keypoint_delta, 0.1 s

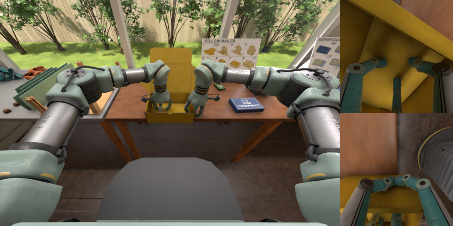R 127 444 419, -7 100 0, -52 -3 -85, 4, tips 0 -9 142, 6 1 141, -13 8 143. L -46 463 464, -1 100 2, -84 -1 54, 48, tips 0 35 146, 26 -15 144, -28 -14 145. Base. Head 0 46. Camera 1224, 0 72 69, 100 0 0

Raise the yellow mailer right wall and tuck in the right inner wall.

R499506501502499503497499496t500498500i501501500m499500500 L499515500493500501509498490t500502500i506497502m496496502 B500500500
